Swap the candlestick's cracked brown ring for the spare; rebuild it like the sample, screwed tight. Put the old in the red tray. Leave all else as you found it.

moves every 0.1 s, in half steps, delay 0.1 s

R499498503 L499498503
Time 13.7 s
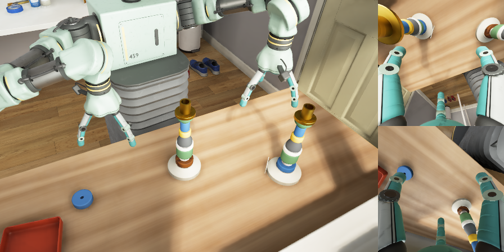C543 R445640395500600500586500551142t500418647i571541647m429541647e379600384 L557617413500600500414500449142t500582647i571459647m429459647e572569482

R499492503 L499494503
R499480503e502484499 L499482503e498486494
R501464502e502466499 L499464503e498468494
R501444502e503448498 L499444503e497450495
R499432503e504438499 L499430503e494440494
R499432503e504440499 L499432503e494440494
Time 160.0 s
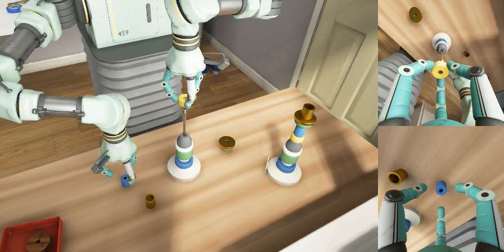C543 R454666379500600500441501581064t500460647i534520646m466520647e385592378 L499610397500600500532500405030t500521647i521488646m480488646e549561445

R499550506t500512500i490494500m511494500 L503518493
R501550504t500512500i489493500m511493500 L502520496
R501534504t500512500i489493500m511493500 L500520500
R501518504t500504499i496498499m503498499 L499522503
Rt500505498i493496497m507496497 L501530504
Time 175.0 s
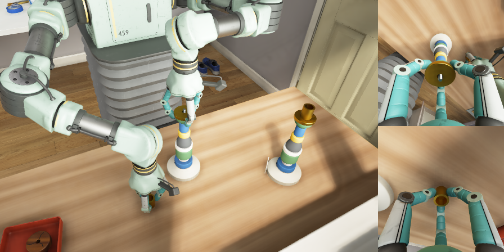C543 R475675362500600500410500455025t500480646i518511646m482510646e410591377 L498624396500600500532500405042t500528646i525485646m474485647e550571444

L499498503500496500500t500502500i501499500m499499500
Lt500503500i502499500m497499500
Lt500503500i503498500m496498500
R499494503 Lt500508500i507496500m493496500
R499472503 Lt500515500i514492500m487492500
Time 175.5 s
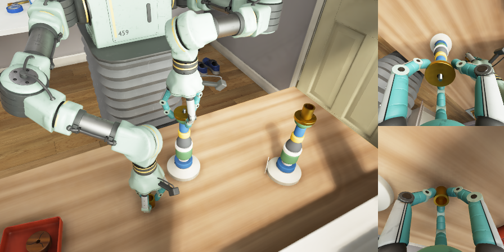C543 R475675362500600500410500455025t500480646i518511646m482510646e410591377 L498624396500600500534500406050t500533646i528483646m471483647e550571443

R501444504 Lt500522500i520489500m482489499
R502406503500494500500 Lt500521500i519490500m482489499
R504378507500484500500 L501492504i512493500m487493500
R505368511499472503500 L501474504
R507372514501460502500 L503450505499502498500e496472501
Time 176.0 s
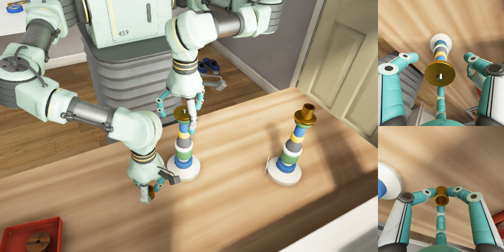C543 R475659362500600500413500450025t500480646i518510646m482510646e408580376 L498624396500600500534501406103t500560646i551470647m448470647e550570444

R509386518501454502500 L514424517e509458513
R511396517500450500500 L528412534
R511404517500448500500 L551426562500502500500
R511406517500448500500 L571454585
R511408519500448500500 L583490599496500505500
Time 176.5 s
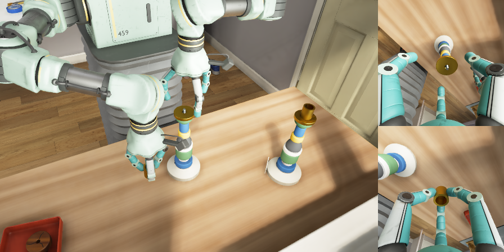C543 R477639365500600500434500425025t500480646i518510646m482510646e409566377 L505611403500600500533500405104t500560646i552470646m448470647e556562450

R511408519500448500500 L582520597489500509500
R512410518500450500500 L565552579482500517500
R511410517500450500500 L543576553475500524500
R510410515500450500500 L522590529468500528500
R508408516500448500500i493494497 L506594513465500531500
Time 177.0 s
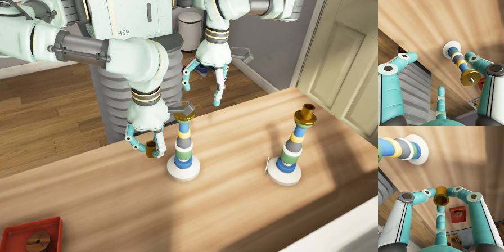C543 R479622368500600500463500407025t500480646i518510646m482510646e410555380 L516620416489599488533492406104t500560646i552470646m448470647e574576469

R509410518500448500500 L498594504463500532500
R511412519500448500500 L496592501463500532500
R513420523500450500500 L496592501462500533500
R517428529500450500500 L497590502462500533500
R523442538501448502500 L496590501463498534500
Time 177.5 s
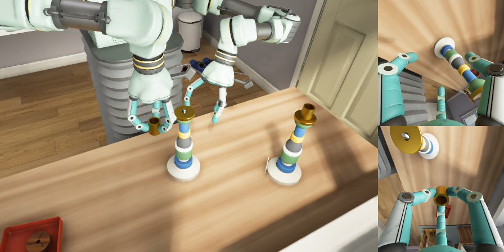C543 R482606372500600500497500400025t500480646i519510646m483510646e412544384 L515639416469588464536476410104t500560646i552470646m448470647e581600487

R527454544501448502500t500507497i491495496m506495497 L492588496464498533500
R533470553501448502500 L481584482467498529500
R539480558500450500500 L469576468469500526500
R543492565500450500500 L460562457476500518500
R547498570502448499500 L458548456483500514500
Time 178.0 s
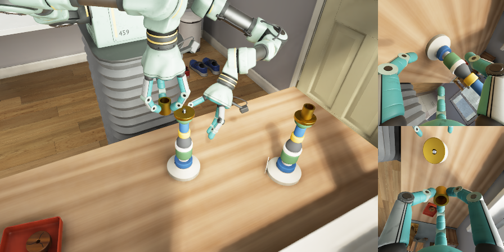C543 R488601380499600500528500404025t500480646i518510646m482509646e417540386 L512653412454572448542466416104t500560646i552470646m448470647e579616500

R546502573502448499500 L466528467
R546504573502450499500
R540504564500456500500
R533504553500462500500
R519502536499454498500
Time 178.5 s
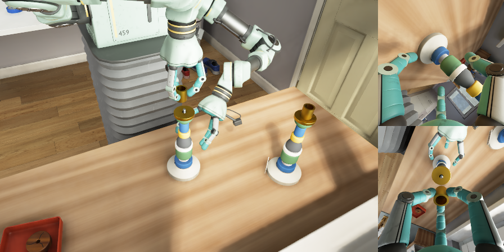C543 R497601393499600500558501418025t500480646i518510646m482509646e426539389 L508658407451567444544463418104t500560646i552470646m448470647e574624499

R509500521501448497500
R500498507502456499500
hold
R497496502500488500500 L497496499
hold
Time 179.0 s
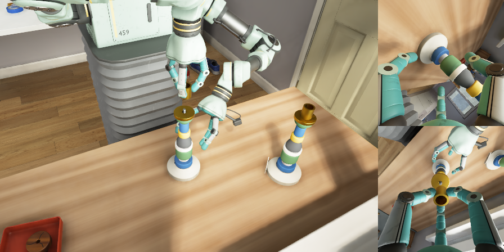C543 R499602396500600500577501436025t500480646i518510646m482509646e429539390 L508658407451567444544463418104t500560646i552470646m448470647e574624499

hold
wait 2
R497498499
L496498501
L494498499
hold
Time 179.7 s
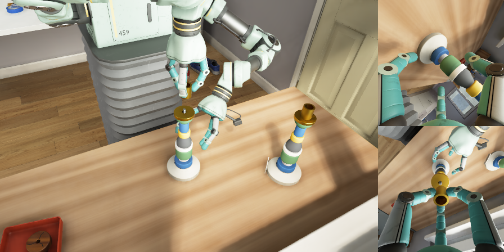C543 R499602396500600500578500437025t500480646i518510646m482509646e429539390 L508658407451567444544463418104t500560646i552470646m448470647e574624498

hold
hold
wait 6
R493496500
hold
hold
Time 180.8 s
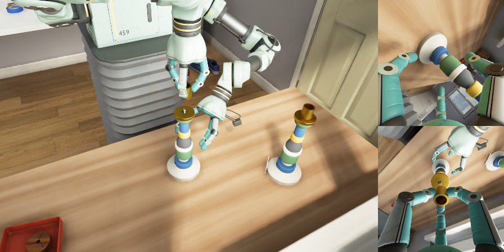C543 R499602396500600500578500437025t500480646i518510646m482509646e429539390 L507658406451567444544463418104t500560646i552470646m448470647e574624498

hold
R497498502i492494496m506496498
hold
hold
R496514501500492500500 L485506488t500492500i496502500m503502500
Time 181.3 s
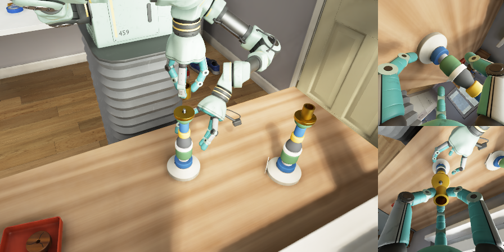C543 R499602396500600500578500437025t500480646i518510646m482510646e429539390 L507658406451567444544463418104t500560646i552470646m448470647e574624498

R494528502500482500500 L473516474t500485500i489506500m510505500
R494542502500474500500 L466526463i489506500m510505500
R494546502499472498500 L466532463t500494500i490506500m510506500
R496542501 L474532472i495503500m510506500
R496534501 L483530485t500496500i496503500m504503500
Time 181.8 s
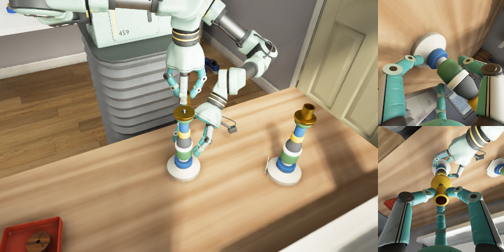C543 R498609396500600500586500449025t500480646i518510646m482510646e429543388 L502663401451567444543463418076t500546647i539477647m460477647e570628492

R497526502500496500500 L492528496i496503500m505503500
R497518502 L496526501t500495500
R497514502 L498520501t500498500i496502500m505503499
R498510501 Lt500494499i493504499m509505498
Lt500499500i503498502m500499500
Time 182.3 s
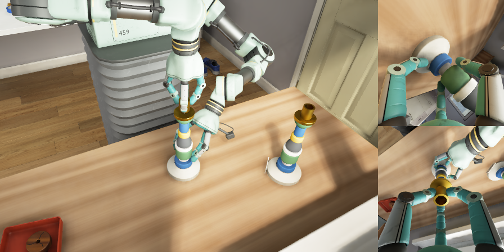C543 R498614397500600500587500450025t500480646i518510646m482509646e429545387 L502667400452567444543463418059t500540646i530482645m468482646e568631492

Li506497502
R497500502i494494497m508497497 Li508496503m495498501
Li509496503m498499500
L493502497498500501500i509496504m499500500
Li510496504
Li511495504
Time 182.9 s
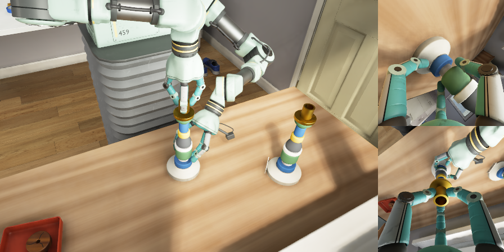C543 R498614396500600500587500450025t500480646i518510646m482510646e429546387 L502667400452568444543463418062t500540646i531481645m465480647e568630492

Li512495504
Rt500508497i492493496m510495496
Rt500509496i491493495m511495495 Li513495503
R498500501502506499500 Li514495503
R498500501502524499500
